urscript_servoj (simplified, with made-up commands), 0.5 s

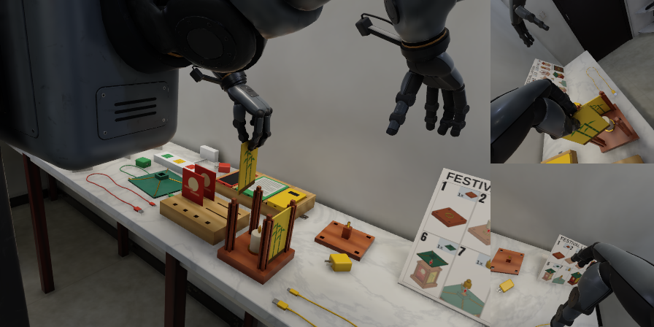R joints 43 123 -44 124 -97 56 -117, 460 -382 405, 0 0 -100, 87 -50 0, 96, tips 17 -13 122, 29 106 123, 6 107 125, -18 107 121. L joints 61 50 -67 118 84 -50 -14, 468 -47 284, 1 -6 -100, -2 100 -6, 0, tips 17 -39 123, 24 -55 124, 6 -54 124, -13 -42 57. Torso joints 806. Base. Camera -208 -432 537, 81 47 -36, 53 -84 10
right: servoj([0.7514, 2.1503, -0.7731, 2.1576, -1.7011, 0.9802, -2.0426])
right: rq_move(0)
right: set_thumb([0.017, -0.013, 0.122])
right: set_index([0.029, 0.106, 0.123])
right: set_middle([0.006, 0.107, 0.125])
right: set_ring([-0.018, 0.107, 0.121])
left: servoj([1.0687, 0.8790, -1.1623, 2.0585, 1.4615, -0.8760, -0.2515])
left: rq_move(255)
left: set_thumb([0.017, -0.039, 0.123])
left: set_index([0.024, -0.055, 0.124])
left: set_middle([0.006, -0.054, 0.124])
left: set_ring([-0.013, -0.042, 0.057])
set_torso([0.806])
set_base([0.000, 0.000, 0.0000])

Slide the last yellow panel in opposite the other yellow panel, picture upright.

right: servoj([0.7520, 2.1511, -0.7727, 2.1589, -1.7008, 0.9807, -2.0417])
left: servoj([1.0968, 0.8211, -1.1346, 2.0059, 1.6200, -0.9514, -0.4725])
left: set_thumb([0.019, -0.054, 0.118])
left: set_index([0.023, -0.048, 0.122])
left: set_middle([0.006, -0.046, 0.120])
left: set_ring([-0.013, -0.041, 0.057])
set_base([0.000, 0.000, -0.0002])
